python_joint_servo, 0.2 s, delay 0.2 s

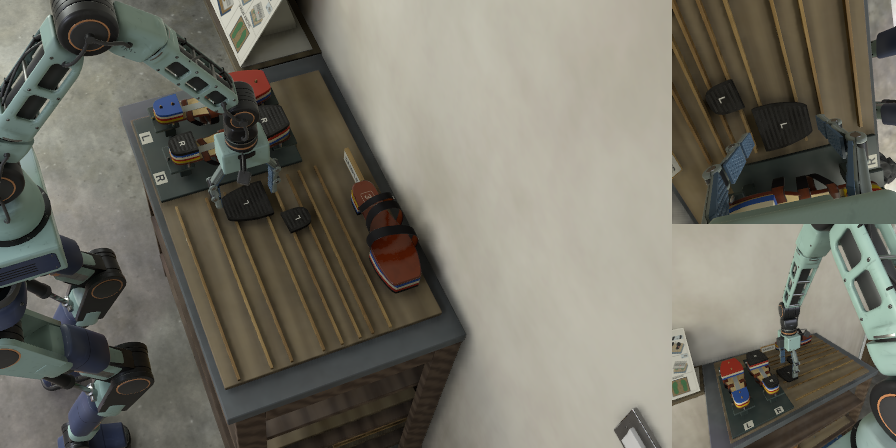R joints 0 33 -5 113 5 34 -97, 478 -29 65, 0 0 -100, -100 1 0, 106. Torso joints 335. Base. Camera 191 -1049 1612, 24 48 -84, 93 -37 5
arm.servo_j([-0.006, 0.570, -0.087, 1.975, 0.085, 0.598, -1.698])
arm.gripper.move(0.106)
torso.move(0.335)
base.move(0.000, 0.000, 0.000)

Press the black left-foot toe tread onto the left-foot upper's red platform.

arm.servo_j([0.002, 0.626, -0.076, 1.975, 0.088, 0.542, -1.701])
